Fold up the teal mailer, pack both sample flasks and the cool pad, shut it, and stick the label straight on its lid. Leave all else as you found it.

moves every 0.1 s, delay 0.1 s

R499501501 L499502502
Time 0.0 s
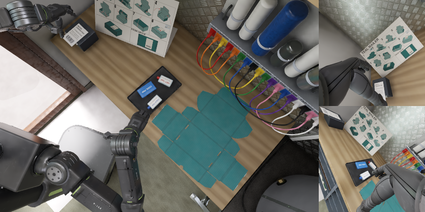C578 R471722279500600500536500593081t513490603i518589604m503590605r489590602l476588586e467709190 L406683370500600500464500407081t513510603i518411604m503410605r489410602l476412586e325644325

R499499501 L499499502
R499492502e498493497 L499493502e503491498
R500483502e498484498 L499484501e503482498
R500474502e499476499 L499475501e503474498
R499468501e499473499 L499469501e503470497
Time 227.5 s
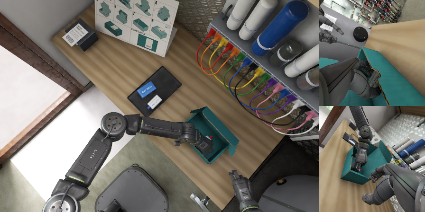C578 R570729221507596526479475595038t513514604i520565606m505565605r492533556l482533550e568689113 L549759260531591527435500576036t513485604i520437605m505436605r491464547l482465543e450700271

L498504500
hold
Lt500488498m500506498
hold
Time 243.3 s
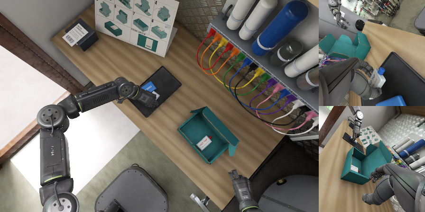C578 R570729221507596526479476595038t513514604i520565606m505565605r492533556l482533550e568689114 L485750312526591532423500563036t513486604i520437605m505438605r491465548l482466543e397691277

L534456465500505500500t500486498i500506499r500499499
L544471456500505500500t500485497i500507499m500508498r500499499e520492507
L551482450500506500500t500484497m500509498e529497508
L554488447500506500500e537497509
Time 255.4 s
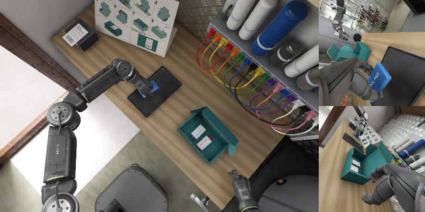C578 R570729221507596526479476595038t513514604i520565606m505565605r492533556l482533550e568689114 L482744323532591524441499581047t512491605i520432605m505431605r491465547l482465543e407692279

L542483448e500494502
L545489445499498499500
L546492443499498499500
L546493443499498500500
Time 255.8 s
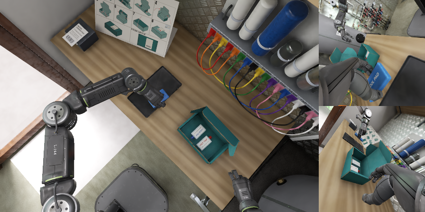C578 R570729221507596526479476595038t513514604i520565606m505565605r492533556l482533550e568689114 L495738308532591525439499579047t512491605i520432605m505431605r491464547l482465542e405689280

L546494443500498500500
L546493443500498499500e526498504
L548494445500498499500e533497504
L549494446e538497503
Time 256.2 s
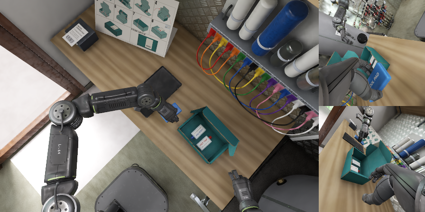C578 R570729221507596526479476595038t513514604i520565606m505565605r492533556l482533550e568689114 L509737291531591526437499578047t512491605i520432605m505431605r491464547l482465542e410689280

L552494450499498499500e544499501
L554494452e550499499
L556495455e555499496
L556498458500499500500
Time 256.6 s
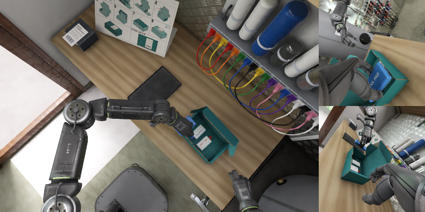C578 R570729221507596526479476595038t513514604i520565606m505565605r492533556l482533550e568689114 L525735276531591526436500577047t512491605i520432605m505431605r491464547l482465542e423688281

L552511466
L546527477
L535545490500499499500
L523555500
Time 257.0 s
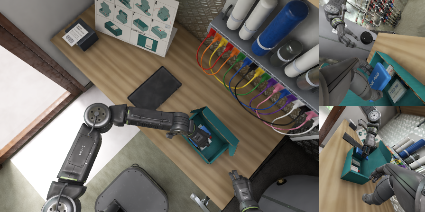C578 R570729221507596526479476595038t513514604i520565606m505565605r492533556l482533550e568689114 L541739266530592526435500576047t512491605i520432605m505431605r491464547l482465542e439689278

L512551504
L504539504
L500525502e505512494
L498516501
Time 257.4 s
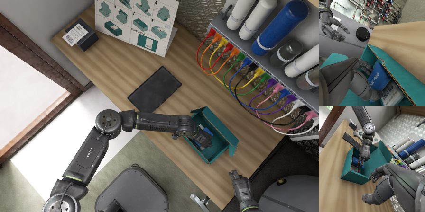C578 R570729221507596526479476595038t513514604i520565606m505565605r492533556l482533550e568689113 L546754266531592526435500576047t512491605i520432605m505431605r491464547l482465542e446698274

Lt502484498i499508499
hold
hold
hold
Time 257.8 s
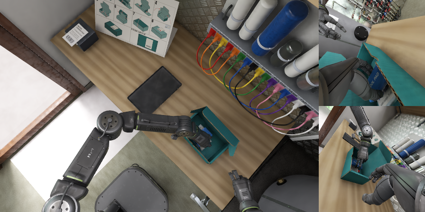C578 R570729221507596526479475595038t513514604i520565606m505565605r492533556l482533550e568689113 L546757266531591526435500576047t513491605i520431605m505431605r491464547l482465542e447699273

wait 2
L499499499
Lt500492500i500504500m500504500
Lt499500500i500501500m500501500
Lt500501500i500499500m500499500
Lt500501500i500498500m500498500
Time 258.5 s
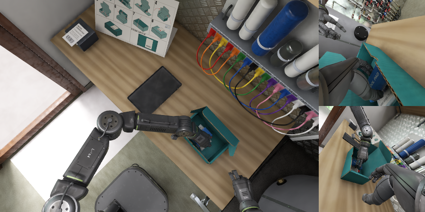C578 R570729221507596526479475595038t513514604i520565606m505565605r492533556l482533550e568689113 L546757266531591526435500576049t513492605i520431605m505431606r491464547l482465542e447699273

Lt500501500i500497500m500497500
Lt500502500i500497500m500497500
Li500497500m500497500r500500501l500501502
Lr500501503l500501503
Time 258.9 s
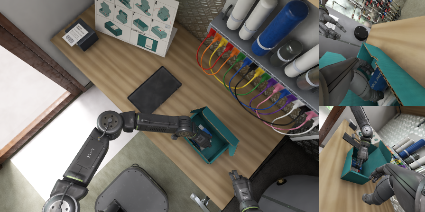C578 R570729221507596526479475595038t513514604i520565606m505565605r492533556l482533550e568689113 L546757266531591526435500576054t513494605i520428605m505428606r491464547l482465542e447699273

Lr500502506l501502505
Lr500500504l500501503
L497489498t499500500r500500502l500500502
L494470496r500500502l500500501
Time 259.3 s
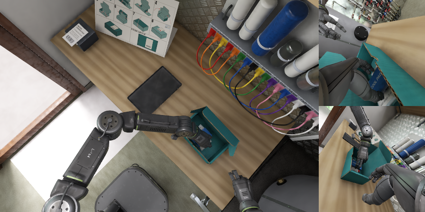C578 R570729221507596526479475595038t513514604i520565606m505565605r492533556l482533550e568689113 L546757266531591526435500576056t513495605i520426605m505426605r492466552l482467547e447699273

L488453495500499500500l500500501
L481444495499498500500l500500501
L471449503497496500500r500500502l500500501e469472516
L460463515493492500500
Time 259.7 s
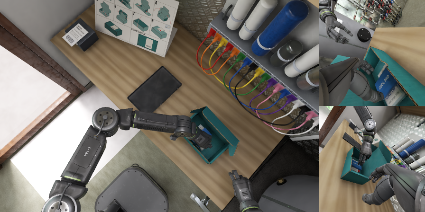C578 R570729221507596526479475595038t513514604i520565606m505565605r492533556l482533550e568689113 L544747265531591526434500575057t512495605i520426605m505426605r492466554l481466548e443694276

L452476527490489499500l501500501
L447487534488487499500
L446491539488486499500
L447491541487485499500l500501501
